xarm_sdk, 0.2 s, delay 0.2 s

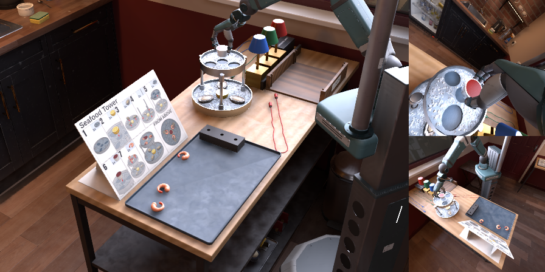R 652 294 1106, 0 0 -100, 90 43 0, 44, tips 15 16 124, 24 75 125, 7 75 125. Base. Camera -990 1106 2016, 73 -33 -60, -41 -91 -1
arm.set_servo_cartesian([652.3, 294.1, 1106.3, -179.7, 0.1, 115.2])
arm.set_gripper_position(386)
arm.move_thumb(14.9, 16.3, 124.5)
arm.move_index(24.2, 75.3, 125.1)
arm.move_middle(6.8, 74.7, 124.9)
base.move(0.0, 0.0, 0.0)

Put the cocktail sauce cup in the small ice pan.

arm.set_servo_cartesian([651.1, 293.8, 1087.9, -179.7, 0.0, 115.3])
arm.set_gripper_position(256)
arm.move_thumb(15.9, 24.2, 123.7)
arm.move_index(23.7, 71.2, 124.8)
arm.move_middle(6.7, 71.4, 124.2)
base.move(-0.3, 0.0, 0.0)
